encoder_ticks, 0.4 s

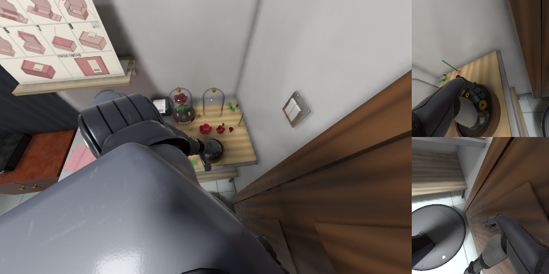R joints -46 5 -9 126 0 -68 3, 153 -164 807, -43 0 -90, 89 15 -43, 96, tips 15 -12 123, 21 106 124, 4 106 125, -13 107 122, -28 104 102. L joints -11 64 -51 128 -12 -52 74, 295 243 857, 0 0 -100, -99 13 0, 28, tips 15 -25 124, 24 -68 125, 6 -68 125, -10 -40 66, -21 -39 59. Torso joints 842. Base. Head 51 60. Camera 92 52 1536, 31 38 -87, 77 -63 0
1529,2110,1941,3482,2052,1270,2081,96,15,-12,123,21,106,124,4,106,125,-13,107,122,-28,104,102,1928,2777,1468,3501,1911,1462,2893,28,15,-25,124,24,-68,125,6,-68,125,-10,-40,66,-21,-39,59,842,0,0,2048,2625,2733

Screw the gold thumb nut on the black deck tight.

1529,2110,1941,3482,2051,1270,2081,96,15,-12,123,21,106,124,4,106,125,-13,107,122,-28,104,102,1887,2687,1506,3510,1860,1292,2994,28,16,-25,125,24,-68,125,6,-68,125,-10,-40,66,-20,-38,59,842,0,0,2048,2624,2733
